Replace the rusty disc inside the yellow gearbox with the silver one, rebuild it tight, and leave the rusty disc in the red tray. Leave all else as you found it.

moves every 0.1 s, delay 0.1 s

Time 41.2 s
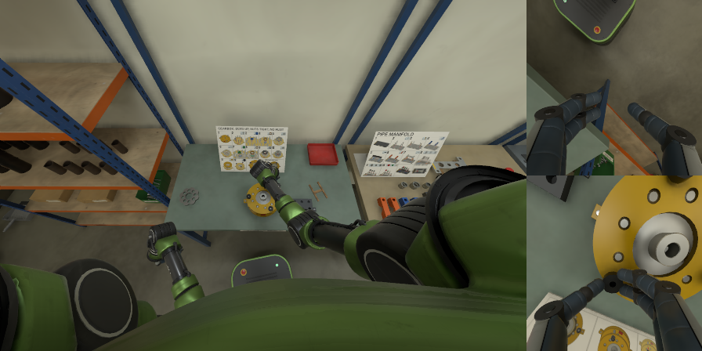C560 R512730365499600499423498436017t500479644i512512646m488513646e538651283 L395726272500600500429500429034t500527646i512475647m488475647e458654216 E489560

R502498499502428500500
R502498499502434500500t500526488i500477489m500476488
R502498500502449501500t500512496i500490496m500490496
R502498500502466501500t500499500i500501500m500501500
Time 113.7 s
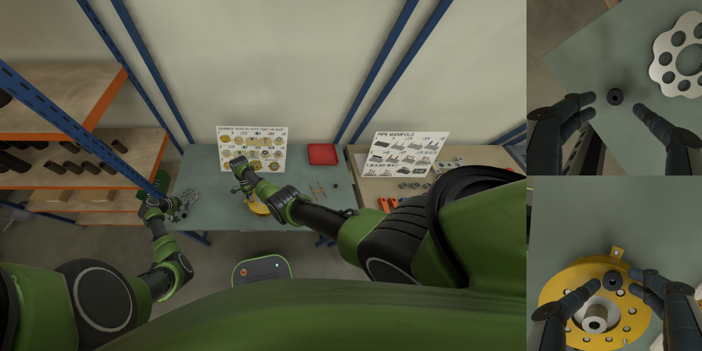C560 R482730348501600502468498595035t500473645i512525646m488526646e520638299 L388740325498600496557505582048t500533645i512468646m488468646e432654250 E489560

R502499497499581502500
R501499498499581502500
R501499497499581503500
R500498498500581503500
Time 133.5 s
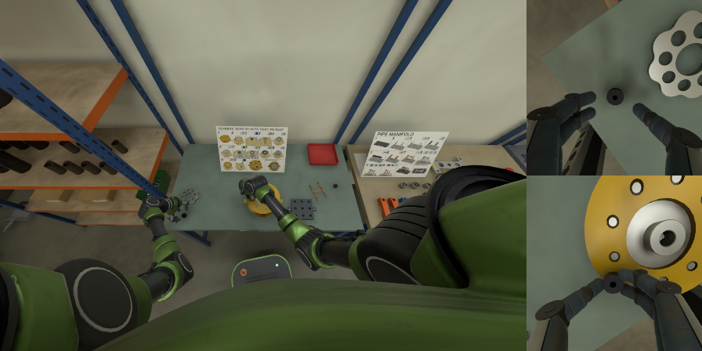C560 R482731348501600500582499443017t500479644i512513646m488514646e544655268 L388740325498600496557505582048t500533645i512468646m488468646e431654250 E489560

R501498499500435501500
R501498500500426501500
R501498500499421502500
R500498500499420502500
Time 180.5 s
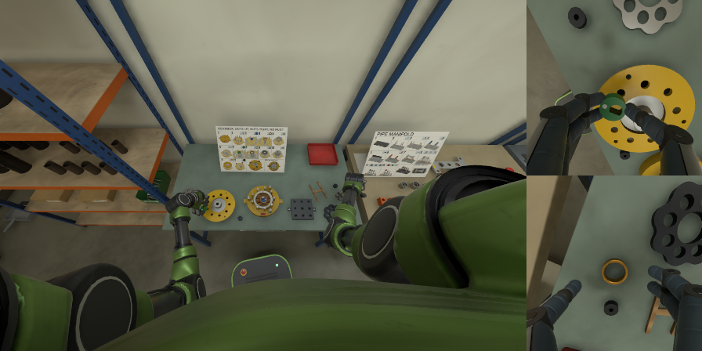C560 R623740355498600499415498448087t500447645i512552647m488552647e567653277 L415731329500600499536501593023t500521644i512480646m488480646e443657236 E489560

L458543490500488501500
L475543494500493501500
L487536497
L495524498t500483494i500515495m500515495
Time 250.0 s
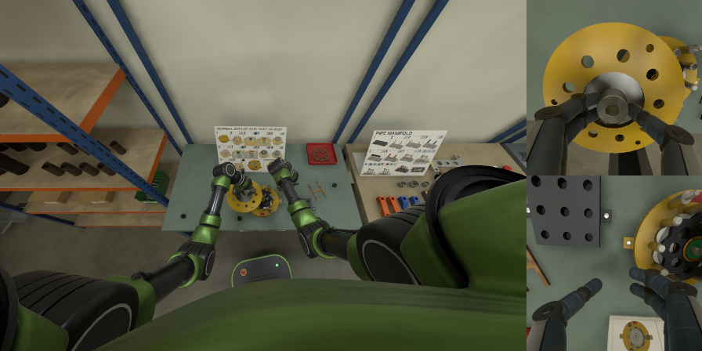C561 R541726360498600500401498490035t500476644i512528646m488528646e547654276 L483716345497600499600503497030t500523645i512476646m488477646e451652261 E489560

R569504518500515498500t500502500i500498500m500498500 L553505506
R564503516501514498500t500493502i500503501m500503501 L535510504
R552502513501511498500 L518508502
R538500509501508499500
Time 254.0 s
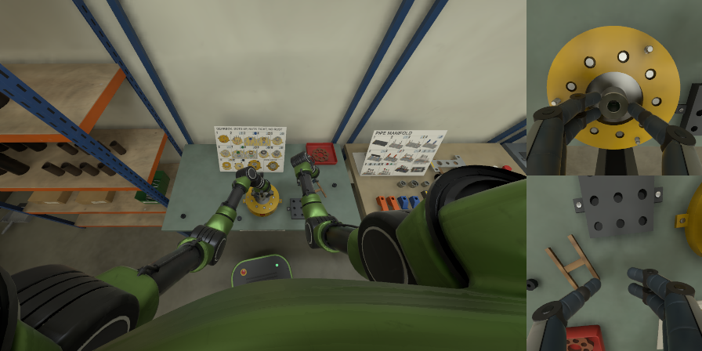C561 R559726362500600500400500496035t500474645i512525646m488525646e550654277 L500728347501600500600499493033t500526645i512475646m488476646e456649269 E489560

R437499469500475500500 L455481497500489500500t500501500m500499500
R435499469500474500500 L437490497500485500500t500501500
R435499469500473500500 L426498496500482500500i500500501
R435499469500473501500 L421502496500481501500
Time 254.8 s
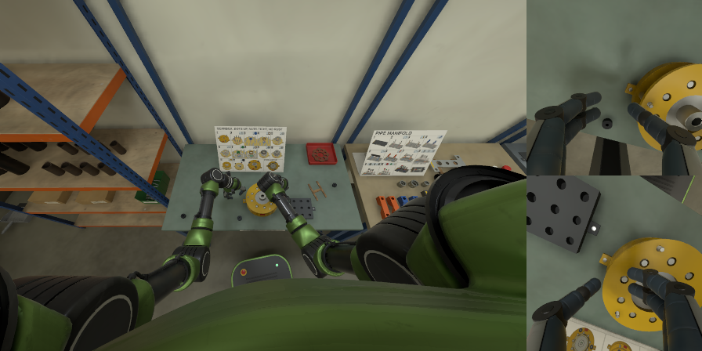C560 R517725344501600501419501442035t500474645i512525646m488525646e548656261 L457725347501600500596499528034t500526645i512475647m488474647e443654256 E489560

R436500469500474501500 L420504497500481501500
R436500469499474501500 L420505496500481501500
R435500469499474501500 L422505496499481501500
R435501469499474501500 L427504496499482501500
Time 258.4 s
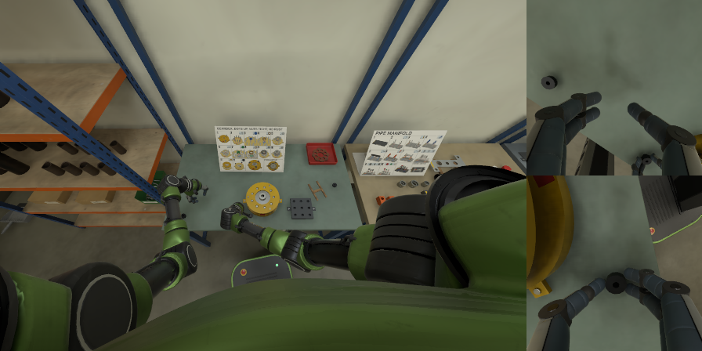C560 R468748322500600500475500403023t500480645i512520646m488520646e531653266 L414728346500600500580500561035t500526645i512475647m488474647e434653258 E489560

Rt500501500i500501500m500500501
Rt500514494i500491497m500490497
Rt500527486i500481492m500481492
Rt500534479i500473488m500472487
Rt500531481i500473487m500472486
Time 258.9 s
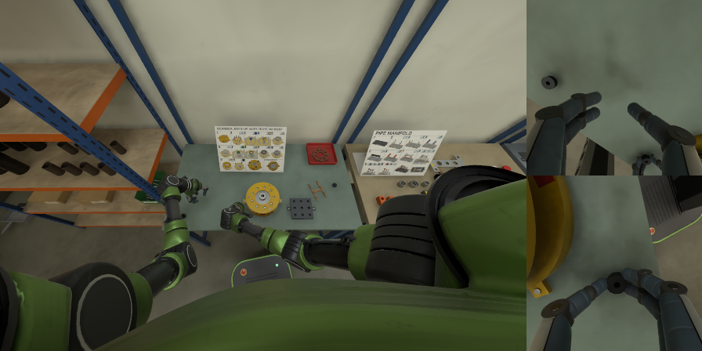C560 R468748322500600500475500403017t500485644i512519646m488519647e531653266 L414728346500600500580500561035t500526645i512475647m488474647e434653258 E489560

Ri500472487m500471486
Rt500529483
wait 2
R501491499
R501482500500499500500
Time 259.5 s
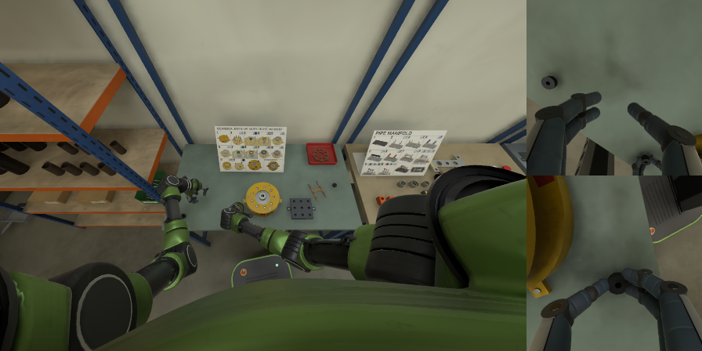C560 R468747322500600501475500403016t500486643i512519646m488519647e532653266 L414728346500600500580500561035t500526645i512475647m488474647e434653258 E489560

R503470504499496500500
R506461510499492500500
R511458522499483500500 L501499499
R516461532499475500500t500529484
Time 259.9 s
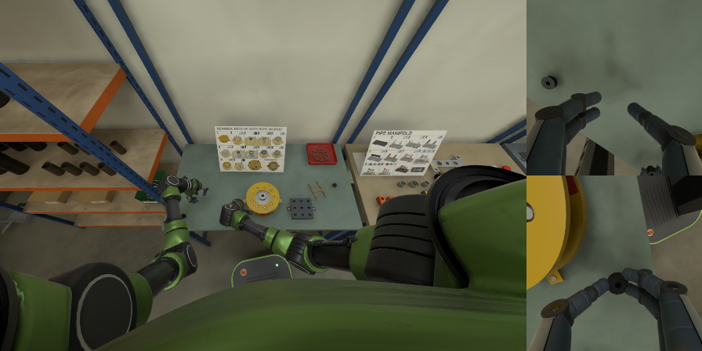C560 R470737325500600499483499401016t500486643i512519646m488519647e537655264 L414728346500600500580500561035t500526645i512475647m488474647e434653258 E489560

R520468542498468500500
R522476546498465500500
R521482547499465500500
R520487544500467500500
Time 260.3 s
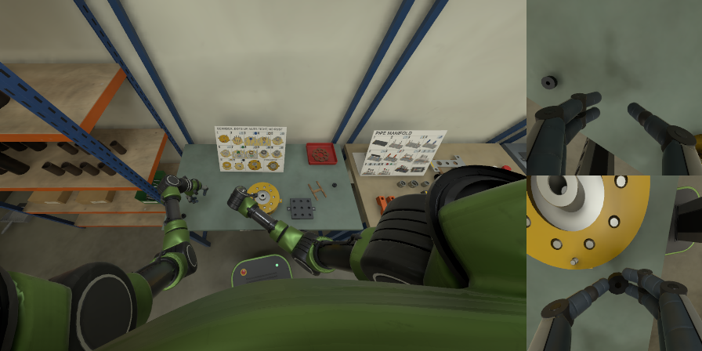C560 R475729336500600496514496401016t500486643i512519646m488519647e541655264 L414728346500600500580500561035t500526645i512475647m488474647e434653258 E489560

R516493536500473500500
R512498526500481500500t500528485m500470485
R508501515500489500500
hold
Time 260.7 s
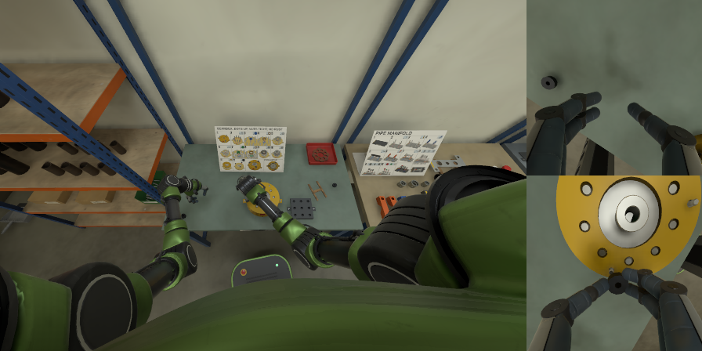C560 R480727348502600496543496410016t500485643i512518646m488519646e541655268 L414728346500600500580500561035t500526645i512475647m488474647e434653258 E489560

R502500502501498500500
hold
hold
hold
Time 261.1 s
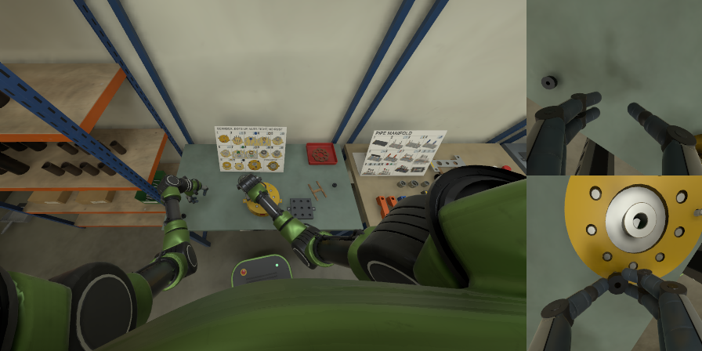C560 R480727349502600497544496411016t500485644i512518646m488519646e541655269 L414728346500600500580500561035t500526645i512475647m488474647e434653258 E489560

R500503499
R499507500
R499509500
R500509500
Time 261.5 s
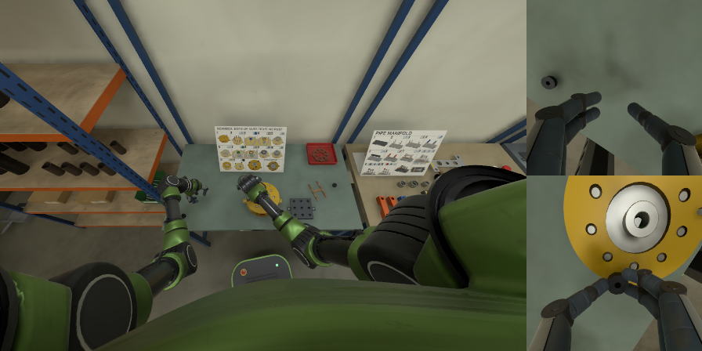C560 R480729349502600497544496410016t500485644i512518646m488519646e540654269 L414728346500600500580500561035t500526645i512475647m488474647e434653258 E489560

R501507499
hold
R501501499
hold
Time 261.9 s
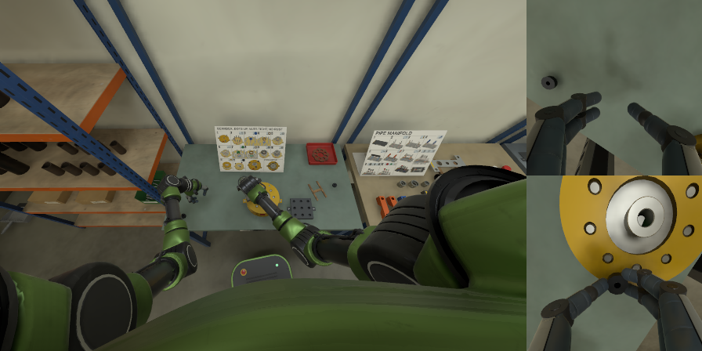C560 R480731349502600497544496410017t500485644i512518646m488519646e540654270 L414728346500600500580500561035t500526645i512475647m488474647e434653258 E489560

hold
R501500499500519501500
R502500499501538501500
R502500498501556500500
R502499497502567500500
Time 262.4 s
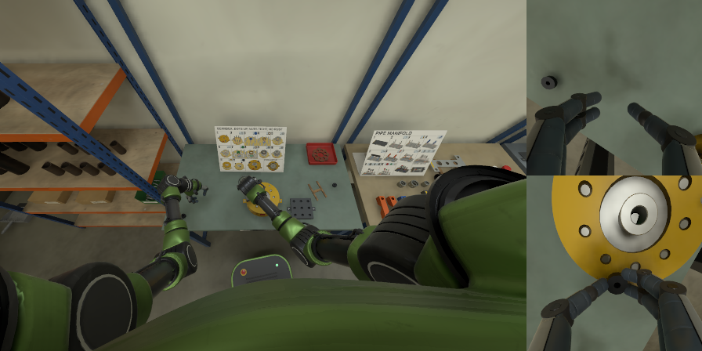C560 R480731349500600496523496403017t500484644i512517646m488518646e538654270 L414728346500600500580500561035t500526645i512475647m488474647e434653258 E489560

R502499497502575499500
R501499497503579499500
R501499497503581498500
R500499497502581497500
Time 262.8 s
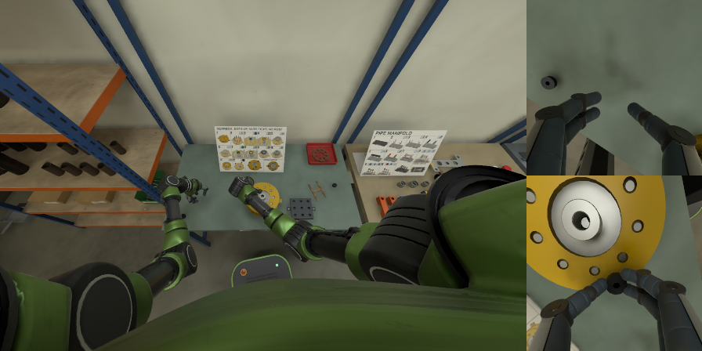C560 R481731348498600497454496411017t500484644i512517645m488518646e532652274 L414728345500600500580500561035t500526645i512475647m488474647e434653257 E489560

R500498497501581497500
R500498498500581497500
R500498498499581498500
R500498498499581499500
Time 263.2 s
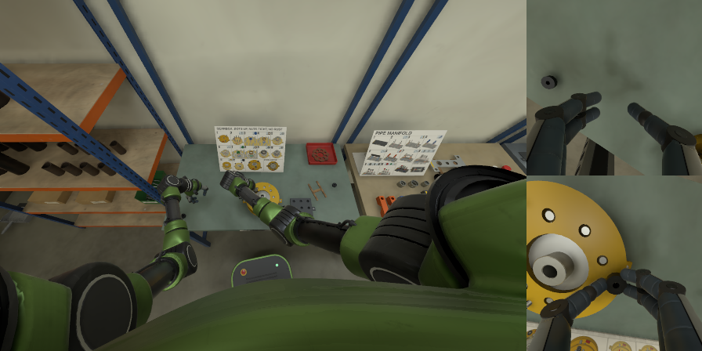C560 R481731348498600501400499492017t500483644i512516645m488517645e519643289 L414728346500600500580500561035t500526645i512475647m488474647e434653258 E489560

R500498498499581499500
R500498499499581500500
R500498499498581500500
R500498499498581500500
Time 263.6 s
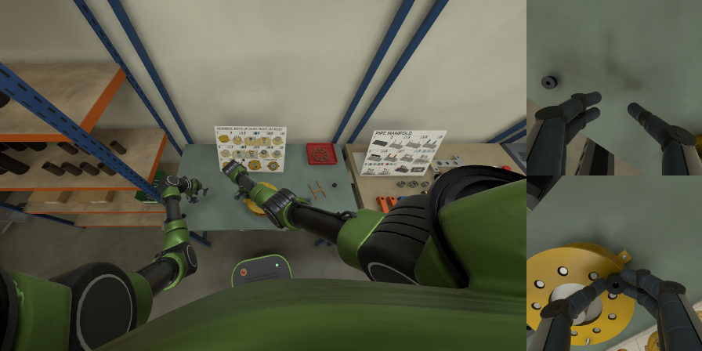C560 R481731347500600502431498572017t500483644i512516645m488517645e518637299 L414728346500600500580500561035t500526645i512475647m488474647e434653258 E489560

R500498500498581501500
R500498500499581501500
R500499500499581501500
R501499500499581501500
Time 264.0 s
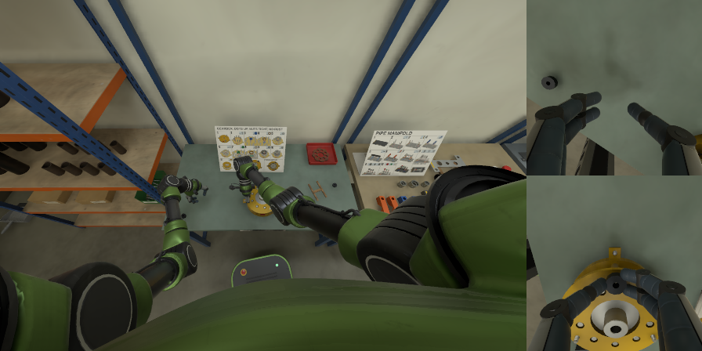C560 R480731347501600501502499600017t500483644i512516645m488517645e524640298 L414728345500600500580500561035t500526645i512475647m488474647e434653258 E489560

R501499500499581502500
R501498500500582502500
R501499500500582502500
R502499500500582502500
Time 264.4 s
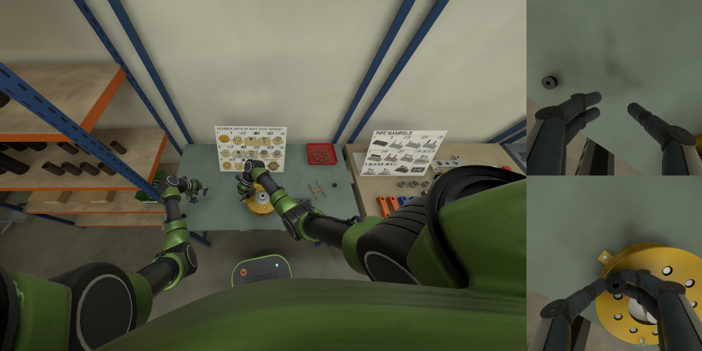C560 R480731348502600500586498551017t500483645i512516645m488517645e537650283 L414728346500600500580500561035t500526645i512475647m488474647e434653258 E489560

R502499500501579502500
R502499499501573502500
R502499499501566502500t500527486i500479490m500477489
R501499499501551502500t500512496i500491497m500490497
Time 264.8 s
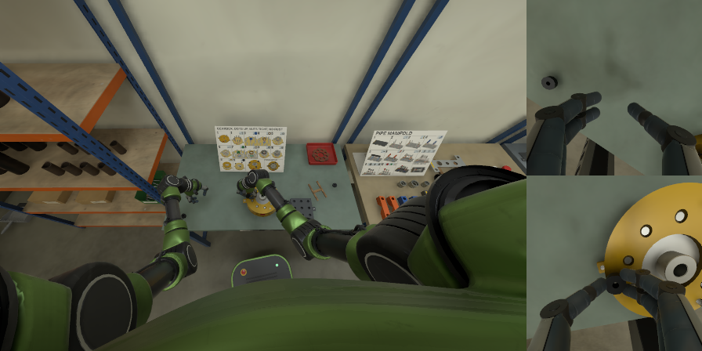C560 R480731348501600499595498469017t500483645i512516645m488517645e542654271 L414728345500600500580500561035t500526645i512475647m488474647e434653258 E489560

R501499499501535501500t500499500i500501500m500501500
R501498499501519501500t500498500i500502500m500502500
Rt500498500i500503500m500503500
R501499499501503500500t500497500i500504500m500504500
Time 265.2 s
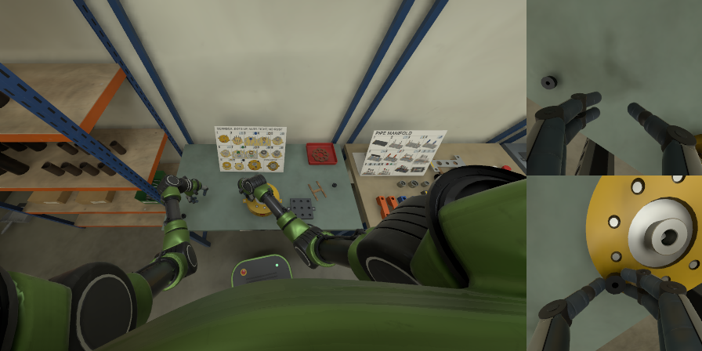C560 R480731348500600499576500435022t500479645i512518646m488519646e543655268 L414728346500600500580500561035t500526645i512475647m488474647e434653258 E489560

Rt500495500i500506500m500506500
Rt500494500i500506501
Rt500496500m500503501
R501499499500494500500
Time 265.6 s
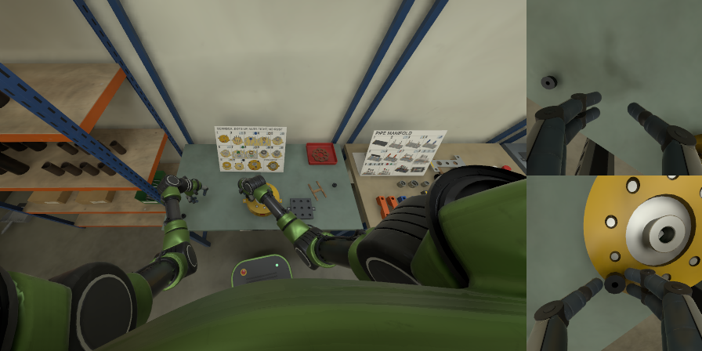C560 R480731348500600500575500434033t500474645i512523646m488524646e543655268 L414728346500600500580500561035t500526645i512475647m488474647e434653258 E489560

R501498499500477500500
R501498499500461500500i500501500
R501497499500445500500
R500496500500434501500
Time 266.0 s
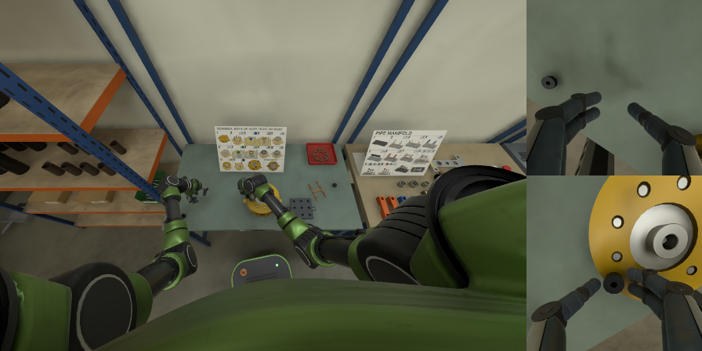C560 R481731348501600500590499456035t500473645i512525646m488525647e542654271 L414728346500600500580500561035t500526645i512475647m488474647e434653258 E489560

R500496500500426501500
R499497500500422502500
R499497500499420502500
R500497500499419501500
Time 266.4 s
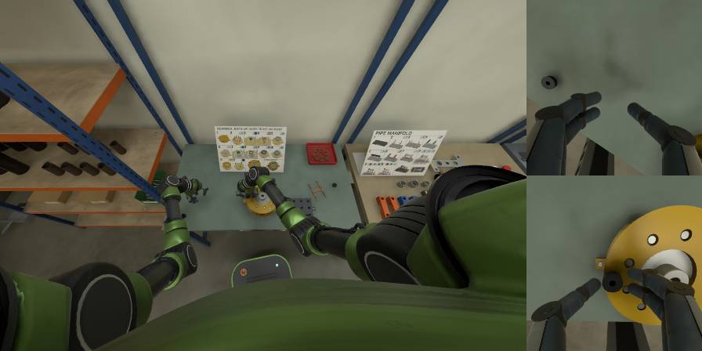C560 R481730348501600501594498534035t500473645i512525646m488525647e537651282 L414728346500600500580500561035t500526645i512475647m488474647e434653258 E489560

R500497499499419500500
R500498498499419500500
R500498498498419499500
R501498498498420499500
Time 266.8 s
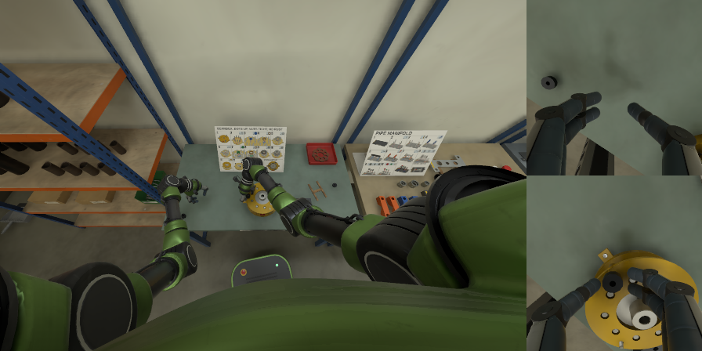C560 R480730348499600502531498595035t500473645i512525646m488525647e527642296 L414728345500600500580500561035t500526645i512475647m488474647e434653257 E489560

R501497498499420498500
R501498497500419498500
R501498497500419498500
R501498498500419498500
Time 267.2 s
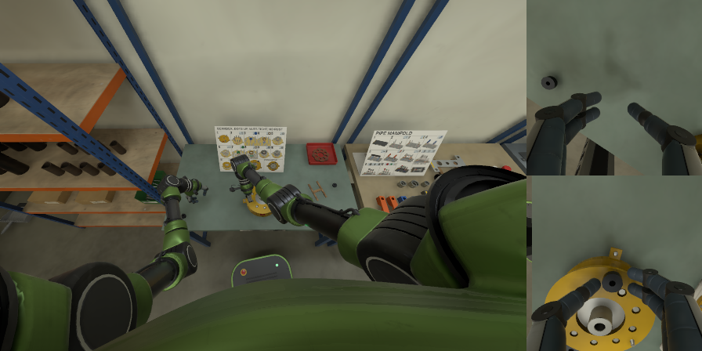C561 R480730348498600501446498584035t500473645i512525646m488525647e518637299 L414728345500600500580500561035t500526645i512475647m488474647e434653257 E489560

R502498498501419498500
R502499499501419498500
R503499498502419498500
R503499499502419499500
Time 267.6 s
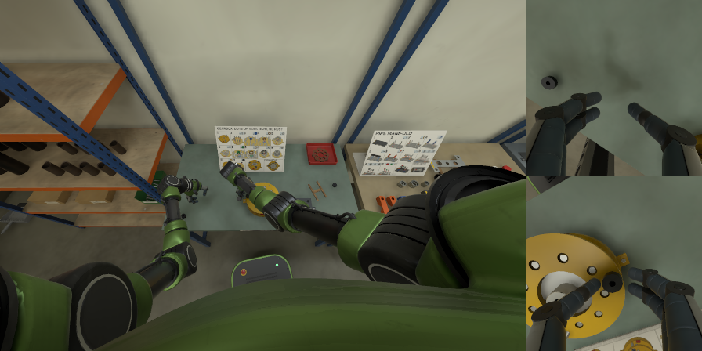C560 R480730348498600499402498521035t500473645i512525646m488525647e518640292 L414728345500600500580500561035t500526645i512475647m488474647e435653257 E489560

R503498499502419499500
R503498500502419499500
R502499500502419500500
R502500500503419500500
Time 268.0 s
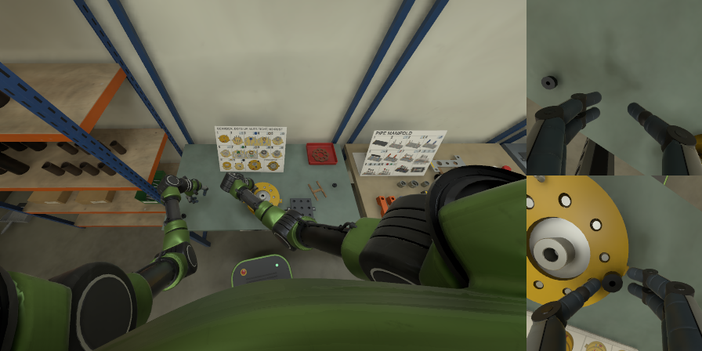C560 R480730347499600498422498437035t500473645i512525646m488525647e527649280 L414728346500600500580500561035t500526645i512475647m488474647e434653258 E489560

R502501500503422501500
R502501500503428501500
R502500501503435502500t500503500i500497500m500496500
R501499502503450502500t500504500i500495500m500494500
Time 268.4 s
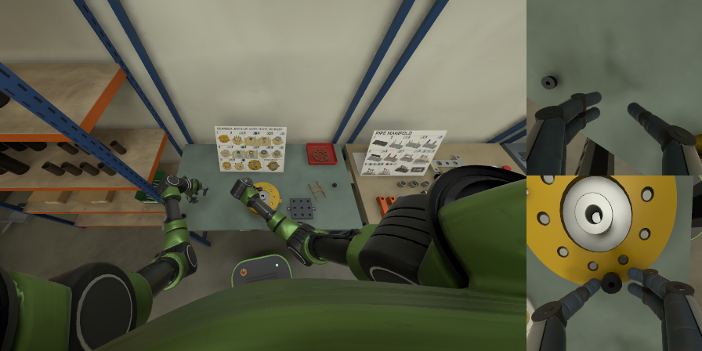C560 R480730347501600497498497400035t500473645i512525646m488525647e538654270 L414728346500600500580500561035t500526645i512475647m488474647e434653258 E489560

R501499502503467502500t500499500
R500499501502482501500t500498500i500495500m500494500
Ri500495500m500494500
Ri500495500m500494500
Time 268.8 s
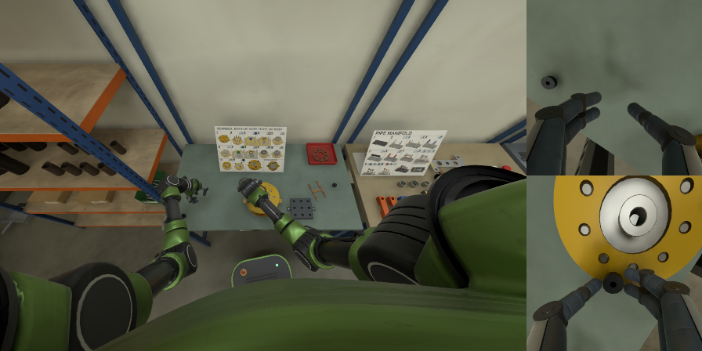C560 R480730348500600500542500409029t500474645i512521646m488519647e542655267 L414728346500600500580500561035t500526645i512475647m488474647e434653258 E489560

Ri500495500m500494500
Ri500495500m500499499
Ri500495500m500500499
Rt500504499i500498499m500495498
Rt500515495i500490495m500486495
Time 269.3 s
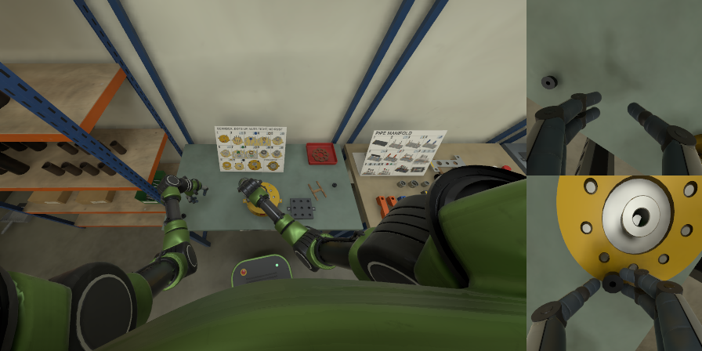C560 R480731348500600500545500411025t500473645i512515647m488515647e542655267 L414728346500600500580500561035t500526645i512475647m488474647e434653258 E489560

Rt500527489i500480491m500477491
Rt500532484i500474487m500472486
R500498500500508500500
R501498500500525500500i500474487m500472485
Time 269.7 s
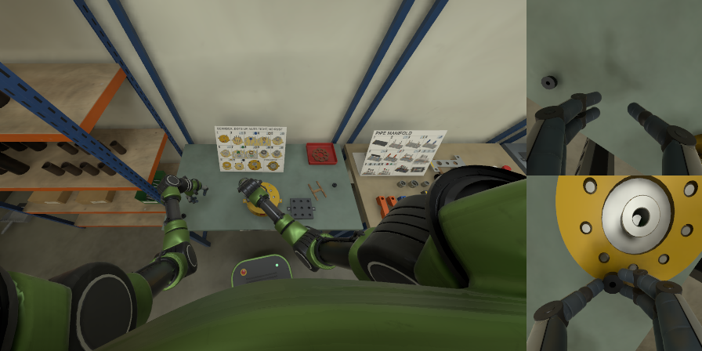C560 R480731348500600500545500411017t500479643i512513646m488512646e542655267 L414728346500600500580500561035t500526645i512475647m488474647e434653258 E489560

R501498500500541500500
R500499500501556500500t500525489i500479490m500476488
R500499500501567500500t500521492i500483493m500479491
R500499500501575500500
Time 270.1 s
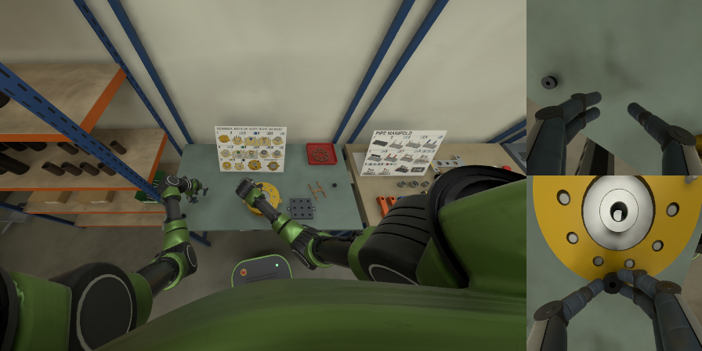C560 R480731347500600498510498400017t500479643i512513645m488512646e539654269 L414728346500600500580500561035t500526645i512475647m488474647e434653258 E489560

R501499500501579499500t500523491i500482492m500478490
R501499501501580499500t500526488i500479490m500476488
R501499501501580498500t500529486i500476488m500473486
R502498500500580498500t500531484i500475487m500472485
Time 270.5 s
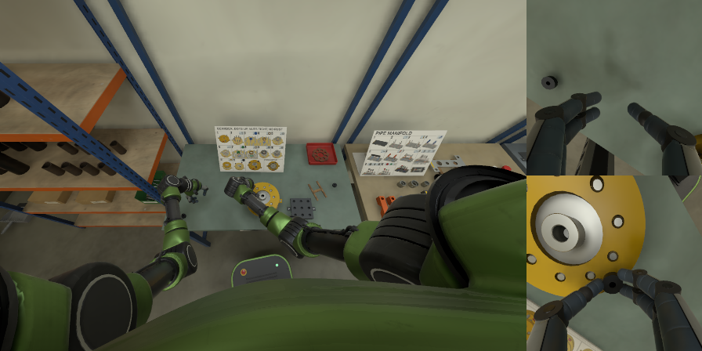C560 R480731348499600499432498427017t500478644i512513646m488512646e529650278 L414728346500600500580500561035t500526645i512475647m488474647e434653258 E489560

R502498500500581499500
R502498500499581499500t500530485
R503498500499581499500
R503498499499580499500
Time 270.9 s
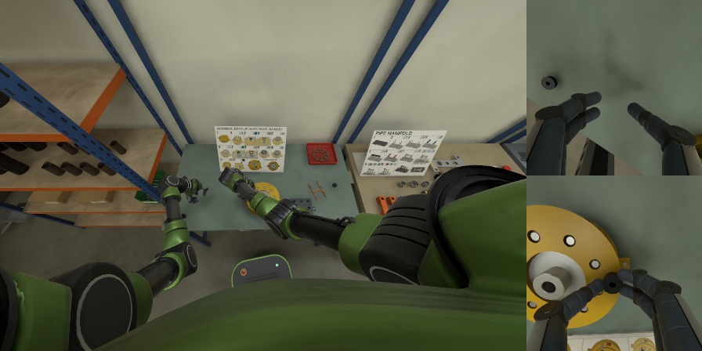C560 R480731348499600501402499519017t500479643i512513646m488512646e517639294 L414728345500600500580500561035t500526645i512475647m488474647e434653257 E489560

R503498499499580499500
R503498499499580500500
R503498498499581501500
R502499498499581501500
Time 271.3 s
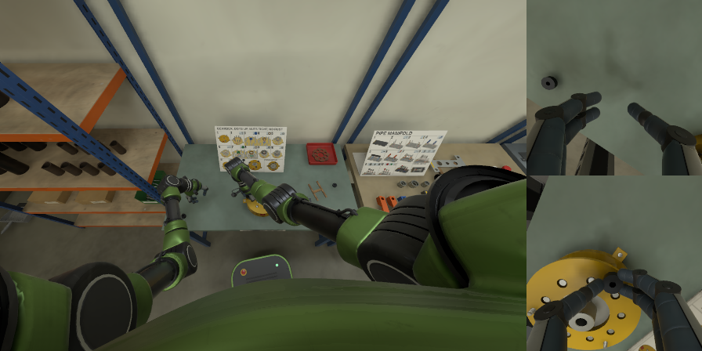C561 R480731348500600502443499582017t500479643i512513646m488512646e518636300 L414728345500600500580500561035t500526645i512475647m488474647e435653257 E489560

R502499498499581502500
R502499498499581502500
R501499498499581502500
R501499498499581502500
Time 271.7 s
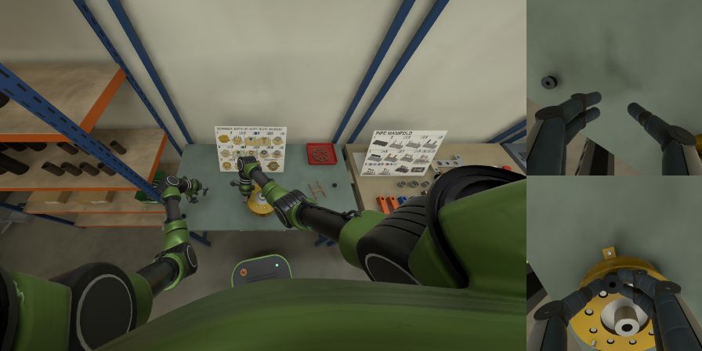C561 R481731348501600501528498596017t500479643i512513646m488512646e527642295 L414728345500600500580500561035t500526645i512475647m488474647e434653257 E489560

R501499498500582502500
R501498498501582502500
R500498498501581502500m500471484
R500498498501577502500
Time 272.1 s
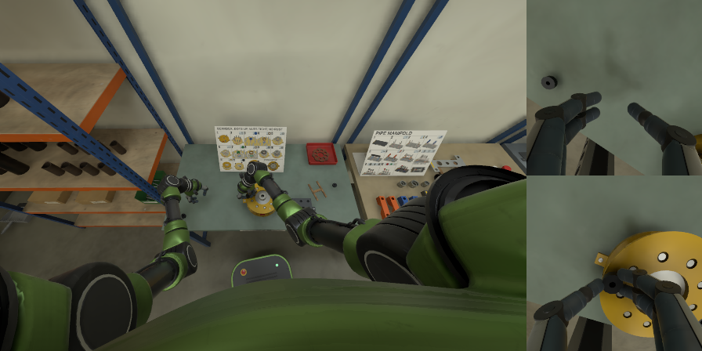C560 R481731348503600500596498527017t500479643i512512646m488512646e539652279 L414728345500600500580500561035t500526645i512475647m488474647e434653257 E489560

R500498498502572503500
R500498499503564503500t500523490i500481491m500478489
R499498499503548502500t500508497i500493497m500492497
R499498499502532502500t500499500i500501500m500501500
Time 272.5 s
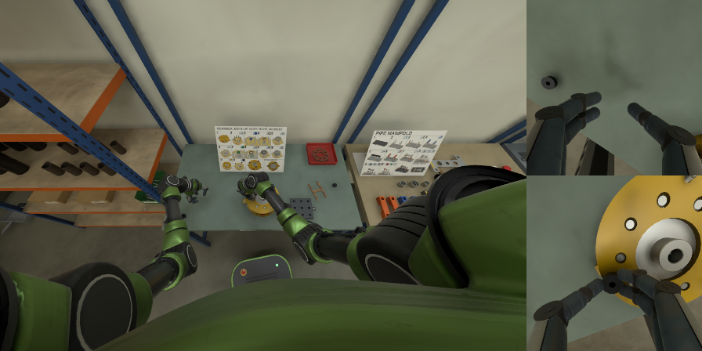C560 R481731347502600498591498458017t500478643i512512646m488512646e542654270 L414728345500600500580500561035t500526645i512475647m488474647e434653257 E489560

Rt500498500i500502500m500502500
Rt500498500i500503500m500503500
Rt500497500i500504500m500504500
R500499500501501500500t500494501i500511500m500512500
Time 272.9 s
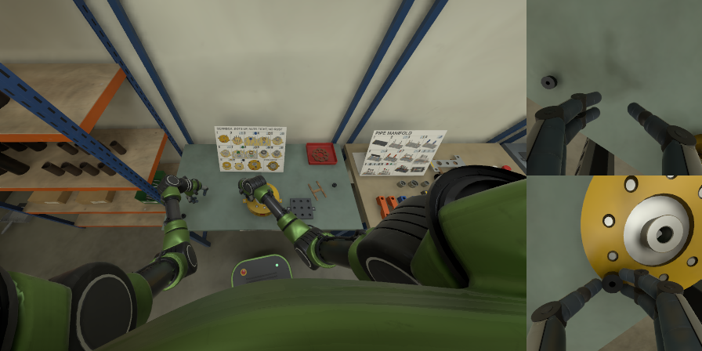C560 R480731348500600499575500434023t500475644i512516646m488515647e543655268 L413728346500600500580500561035t500526645i512475647m488474647e434653258 E489560

Rt500495501i500511500
Rt500499502i500507501m500507500
Rt500503501
R501499499500490500500t500503501
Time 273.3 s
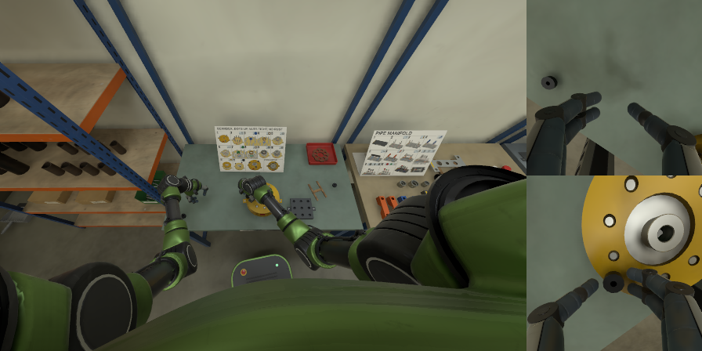C560 R480731348500600500575500434038t500471645i512526646m488525647e543655268 L414728346500600500580500561035t500526645i512475647m488474647e434653258 E489560

R501498499500473500500
R501498500500457500500
R501497500500443500500
R500496501500433501500
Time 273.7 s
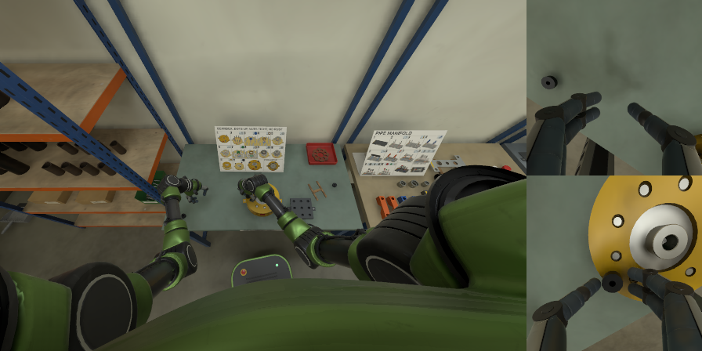C560 R481731348501600500591499459035t500474646i512526647m488525647e542654271 L414728346500600500580500561035t500526645i512475647m488474647e434653258 E489560

R499496501500425502500
R499497501500421502500
R499498500499419502500
R499498500499419501500
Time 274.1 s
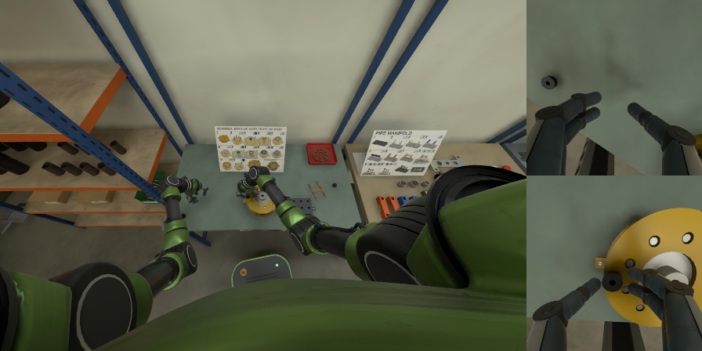C560 R481730348501600501592499539035t500474646i512526647m488525647e537650283 L414728346500600500580500561035t500526645i512475647m488474647e434653258 E489560

R500498499499419500500
R500497499499420500500
R500497498499420499500
R501497498499420499500
